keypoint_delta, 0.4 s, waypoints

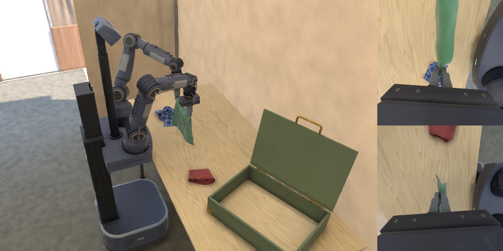R 4 1103 1630, 0 100 0, -93 0 -37, 4. L -72 1102 1819, 0 100 0, -93 0 -37, 6. Base. Camera 1387, 0 59 81, 100 0 0

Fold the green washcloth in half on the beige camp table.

R500500500496500498504500501 L500500500496500498504500502 B500500500
